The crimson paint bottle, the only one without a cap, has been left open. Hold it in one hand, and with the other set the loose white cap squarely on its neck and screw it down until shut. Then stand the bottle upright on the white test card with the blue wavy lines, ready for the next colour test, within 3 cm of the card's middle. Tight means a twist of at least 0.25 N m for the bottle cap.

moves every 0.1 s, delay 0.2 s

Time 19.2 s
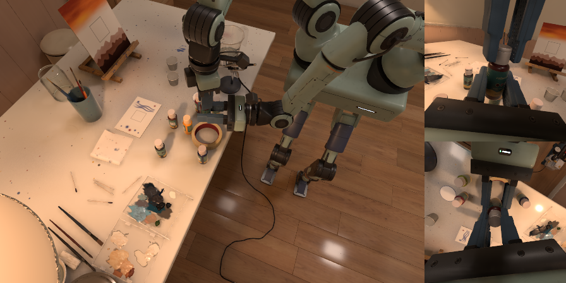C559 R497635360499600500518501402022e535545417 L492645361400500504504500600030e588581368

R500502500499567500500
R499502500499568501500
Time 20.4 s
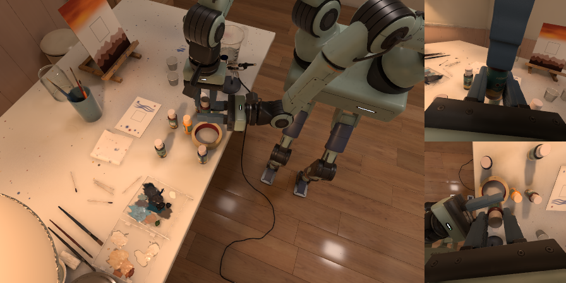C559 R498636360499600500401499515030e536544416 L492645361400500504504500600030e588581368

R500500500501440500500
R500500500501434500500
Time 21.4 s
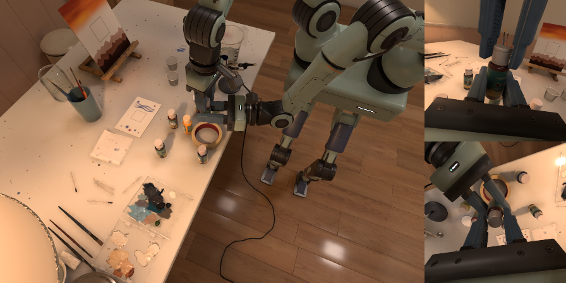C559 R497636361498600500452500412030e535544417 L492645361400500504504500600030e588581368

R500500500500500500493
hold
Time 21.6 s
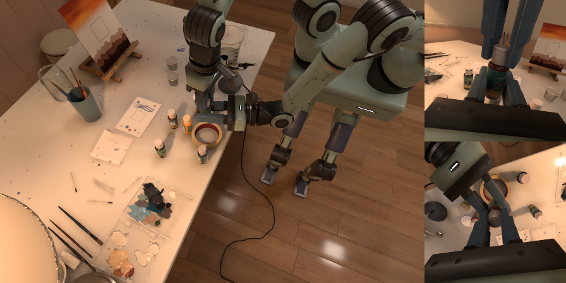C559 R497636361498600501452500412023e535544417 L492645361400500504504500600030e588581368

R500500500500500500493
R500500500500504500500
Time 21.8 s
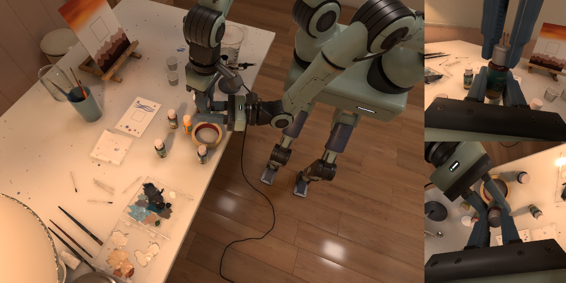C559 R497636361498600501452500412022e535544417 L492645361400500504504500600030e588581368

R500500500499522500500
R500500500499543500500
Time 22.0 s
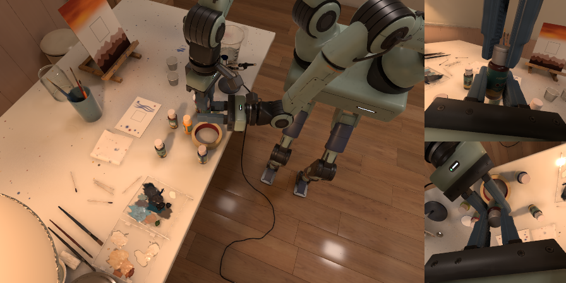C559 R497636361498600501451500413022e535545417 L492645361400500504504500600030e588581368

R500500500499558500500
R500500500499562500500
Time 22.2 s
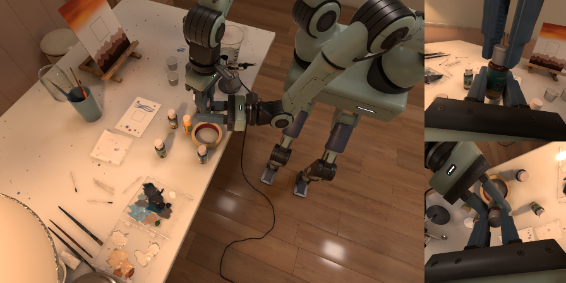C559 R497636361498600500434499425022e535544417 L492645361400500504504500600030e588581368

R500500500499556500500
R500500500499548500500
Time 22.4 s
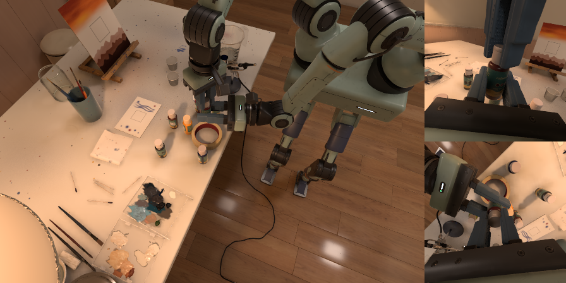C559 R497636361499600501411499455022e535544417 L492645361400500504504500600030e588581368

R500500499499541500500
R500500499499535500500
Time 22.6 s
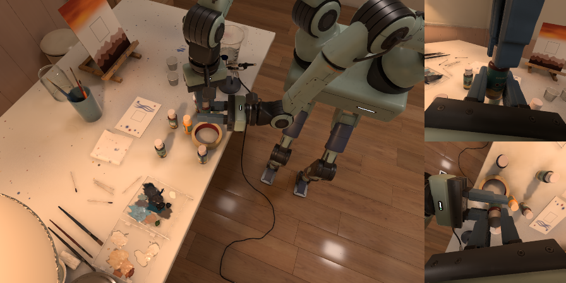C559 R497636361499600501403499477022e536544416 L492645361400500505505500600030e588581368

R501500499500523500500
L499500500500499500493
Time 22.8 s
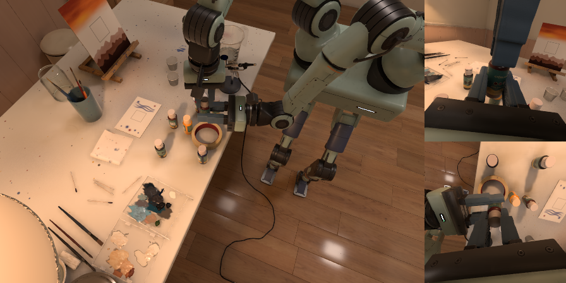C559 R497636361498600501400498506022e536544416 L492645361400500505505500600028e588581368

R500500500500500500500 L500500500500500500493
hold
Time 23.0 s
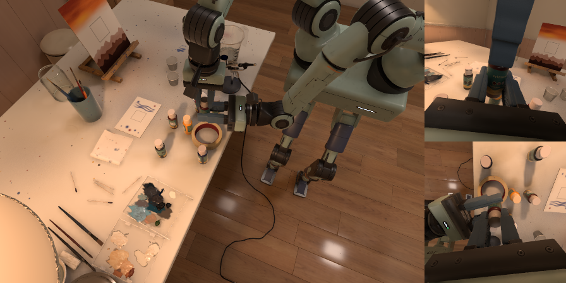C559 R497636361498600501401498514022e536544416 L492645361400500505505500600028e588581368

hold
hold
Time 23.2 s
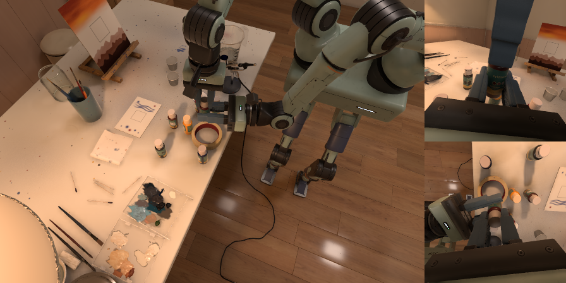C559 R497636361498600501401498513022e536544416 L492645361400500505505500600028e588581368

hold
R500500500500500500510
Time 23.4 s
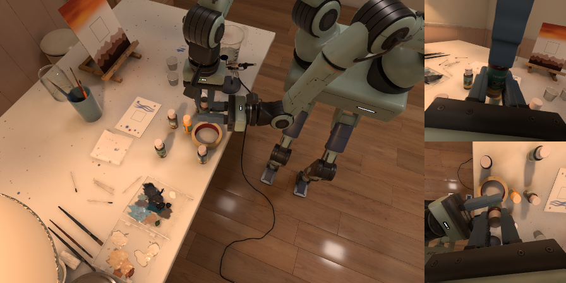C559 R497636361498600501401498512022e536544416 L492645361400500505505500600028e588581368

R500500500500500500509
hold
hold
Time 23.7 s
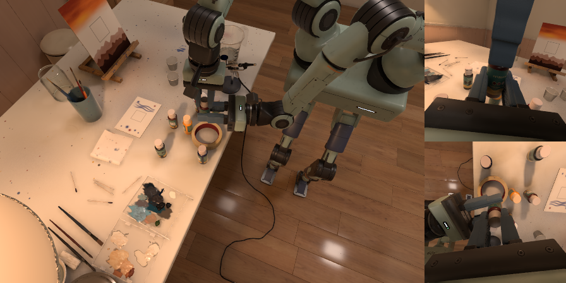C559 R497636361498600501401498512031e536544416 L492645361400500505505500600028e588581368

hold
R500500500497499500500
R500500500493499501500
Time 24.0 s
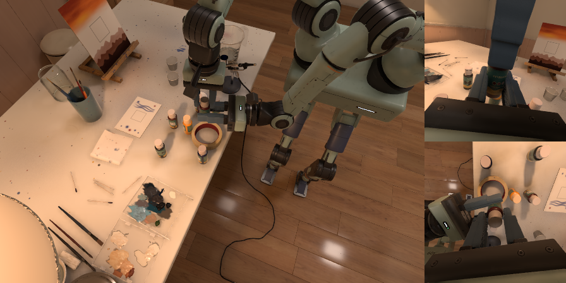C559 R497636361498600501401498512031e536544416 L492645361400500505505500600028e588581368

R500499500488500502500
R500499500485500502500
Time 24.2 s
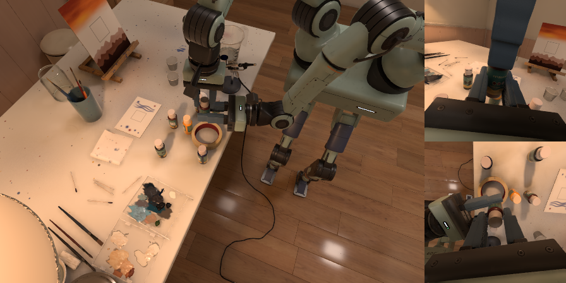C559 R497636360498600497401498512031e537544417 L492645361400500505505500600028e588581368

R500498500482500502500
R500498500482500502500
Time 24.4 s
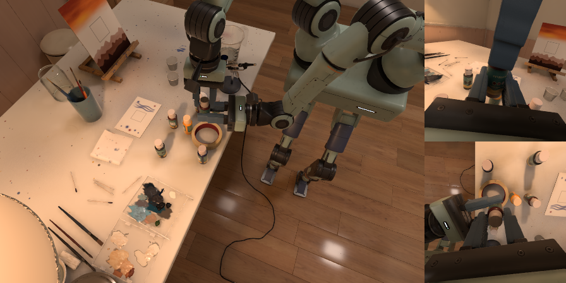C559 R497636360497599489401498512031e539542419 L492645361400500505505500600028e588581368

R500498500483500503500
R500498500485500503500
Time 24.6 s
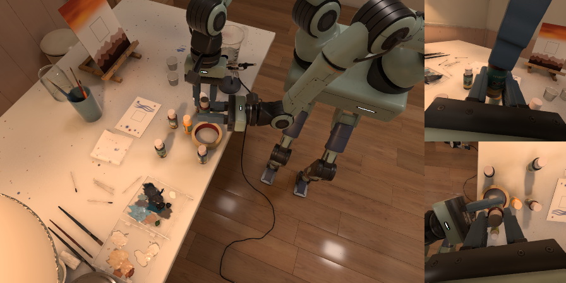C559 R497635360496598480401499512031e541541420 L492645361400500505505500600028e588581368

R500498501489500502500
hold
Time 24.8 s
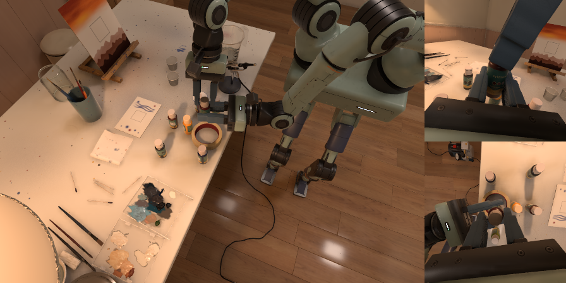C559 R497635360494595468401498512031e545538423 L492645361400500505505500600028e588581368

hold
R500500500500500500493
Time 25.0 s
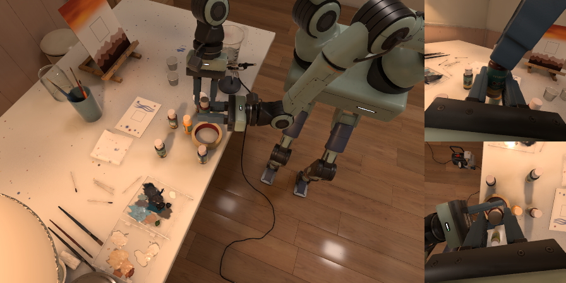C559 R497635361494593464401498512031e546538424 L492645361400500505505500600028e588581368

hold
R500500499500500500493
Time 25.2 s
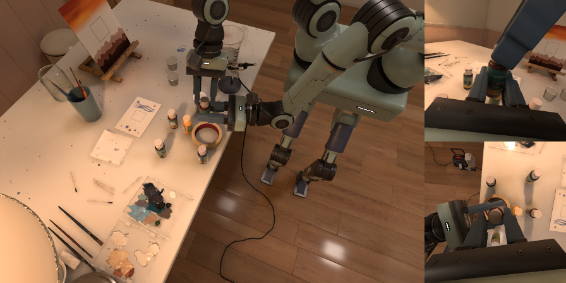C559 R497635361494593464401498512024e547538424 L492645361400500505505500600028e588581368

hold
L500500500500500500528
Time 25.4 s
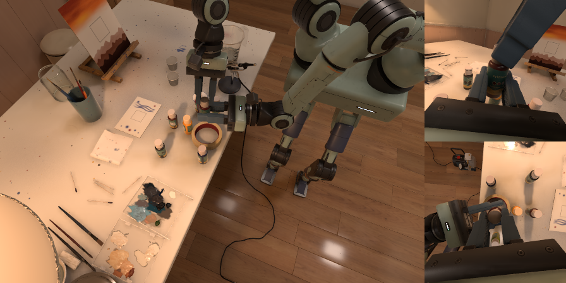C559 R497635361494593464401498512022e547538424 L492645361400500505505500600028e588581368

R500500500
R500500500500500500493
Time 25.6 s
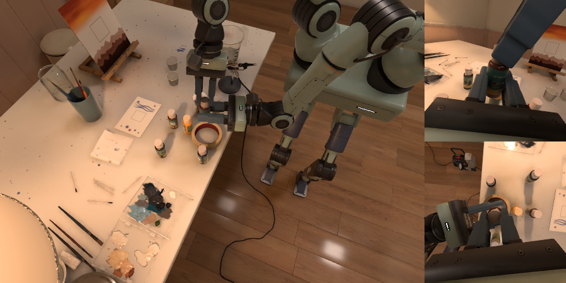C559 R497635361494593464401498512022e546538424 L492645361400500505505500600045e588581368

R500500500500500500504
R500500500 L500500500500500500503
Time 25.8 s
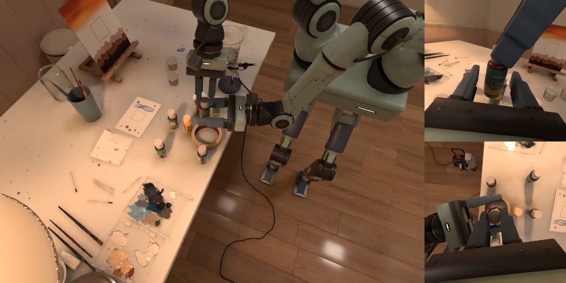C559 R497635361494593464401498512022e546538424 L492645361400500505505500600056e588581368

R494500502500502500500 L505499500
R484500506500505500500 L514498499500500500505
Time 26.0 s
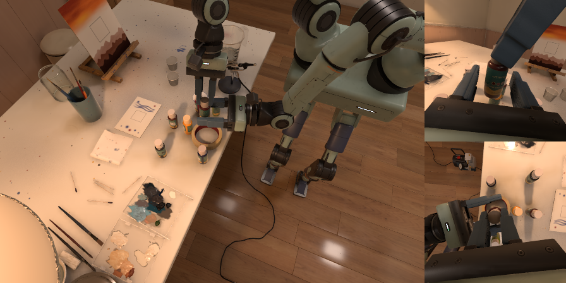C559 R497635361494593464401498512022e546538424 L492645361400500505505500600059e588581368

R469501511500509500500 L528496498
R455501516499514499500 L541495496500500500504
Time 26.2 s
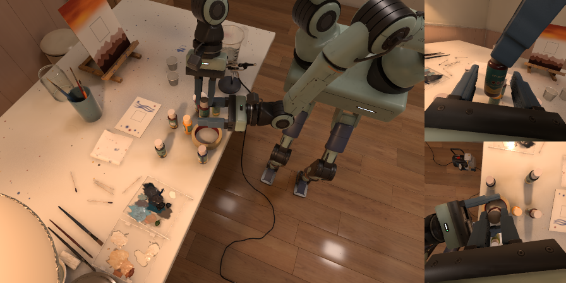C559 R495635361493593464401498514022e546538424 L494644361400500505505500600064e589580368

R444502520499517499500 L550493496e516477492
R438502522500519500500 L552493496e516478493
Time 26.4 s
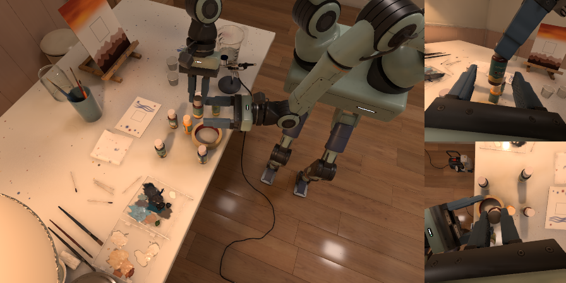C559 R488635363491593464402498521022e543539423 L500644360400500505505500600068e591576366

R436502523500520500500 L546493497
R436502523500521500500 L536495498
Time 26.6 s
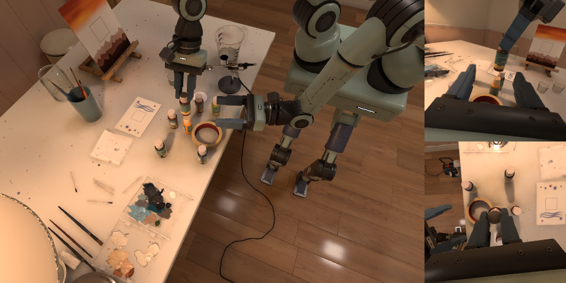C559 R480635366488593465404499530022e541541423 L507643360400500505505500600068e593574365

R436503523499521500500 L523497498
R437506523500520500500 L511499499500500500503
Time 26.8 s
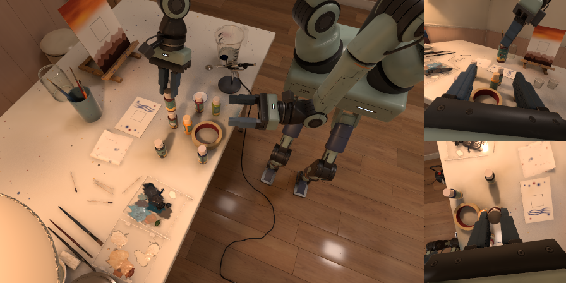C559 R466636371483593467410500544022e534545421 L517641360400500505505500600068e596570364

R443516521500518500500
R451531518500515500500 L500500500
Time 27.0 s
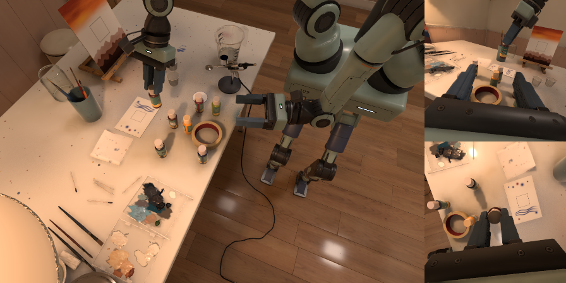C559 R455636375480593469416500555022e528549420 L520641359400500505505500600071e597569363

R464543514500511501500
R475548509500508501500
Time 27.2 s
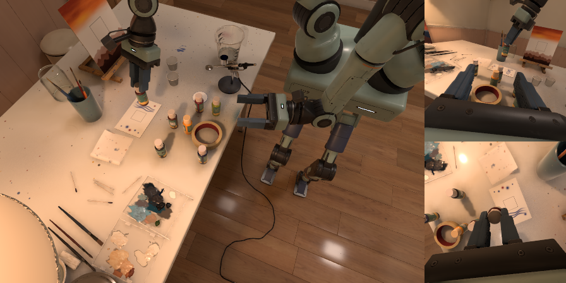C559 R445641378477593471422500563022e522554419 L520641359400500505505500600071e597569363

R486543506e480524500
R493535502
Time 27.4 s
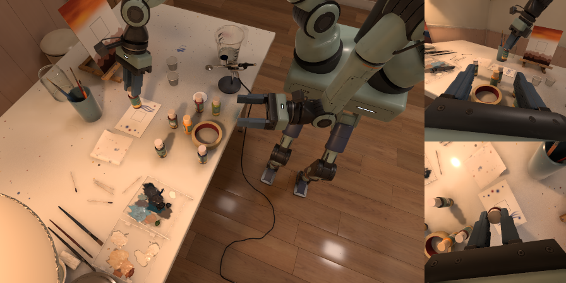C559 R440649380475593473426500567022e518560417 L520641359400500505505500600071e597569363

R498523501
hold
